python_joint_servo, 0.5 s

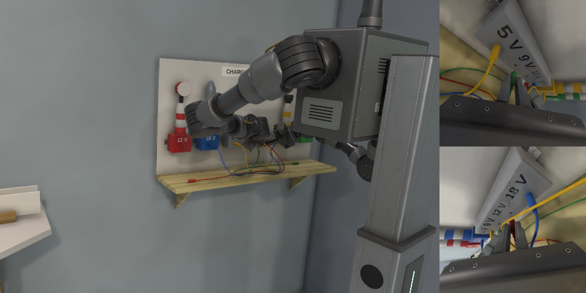R joints 8 16 -2 116 -43 -47 -88, 580 -206 130, 82 34 -46, -10 -70 -71, 11. L joints 61 8 -94 92 -1 -51 -50, 586 -133 129, 70 -54 -47, -7 -70 71, 12. Torso joints 832. Base. Camera -493 957 446, 75 -63 -22, -63 -77 6
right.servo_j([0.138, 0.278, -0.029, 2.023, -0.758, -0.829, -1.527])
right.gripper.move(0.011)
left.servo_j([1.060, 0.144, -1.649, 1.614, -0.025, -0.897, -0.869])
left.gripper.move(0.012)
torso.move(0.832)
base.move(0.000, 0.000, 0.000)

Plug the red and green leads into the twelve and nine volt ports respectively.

right.servo_j([0.173, 0.274, -0.036, 1.971, -0.746, -0.816, -1.549])
right.gripper.move(0.000)
left.servo_j([1.066, 0.134, -1.630, 1.562, -0.050, -0.855, -0.861])
left.gripper.move(0.000)
